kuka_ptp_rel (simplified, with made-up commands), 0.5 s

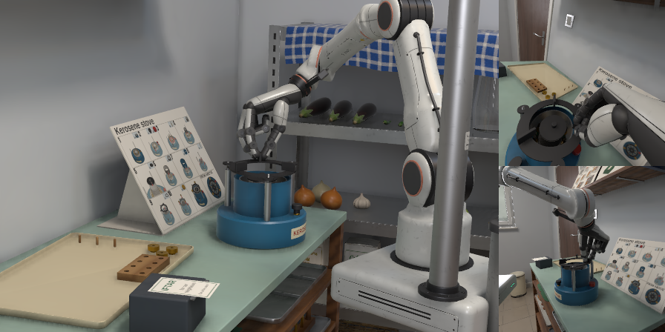R joints 25 21 94 24 89 -113, 602 -45 206, -13 29 -95, 66 74 14, 0, tips 20 56 176, 33 78 178, 9 78 177, -15 61 79, -31 60 72. Torso joints 457. Base. Camera -789 1433 607, 68 -70 -21, -72 -70 2

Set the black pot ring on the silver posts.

PTP_REL {A1 0.04, A2 0.41, A3 0.51, A4 0.46, A5 -0.71, A6 -0.47}
GRIP(0.6)
